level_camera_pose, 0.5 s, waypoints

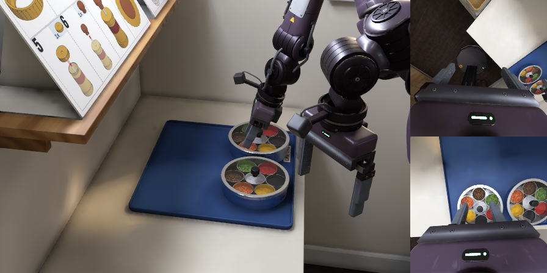R 119 733 1147, -34 94 6, 16 0 99, 50. L 201 512 656, 0 100 0, -52 0 86, 110. Base. Camera 908, 0 54 84, 100 -1 0
R530683537466594506516500599050 L550628414500600500448500586110 B500500500

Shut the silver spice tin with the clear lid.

done
